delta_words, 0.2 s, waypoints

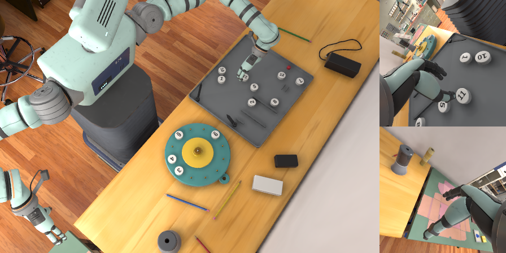R -386 935 84, 1 100 0, 54 -1 -84, 81, tips 13 -10 103, 18 89 104, 3 90 105. L 245 1132 727, 0 100 -1, 65 1 76, 41, tips 13 -12 104, 20 -66 105, 5 -66 105. Base. Camera 1198, 1 92 39, 100 -1 0

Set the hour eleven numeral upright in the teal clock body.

R right 0 tipaway 0 L right 13 down 8 away 16 tipaway 1 ccw 3 close 1t501500500i500500500m500500500 B500500500
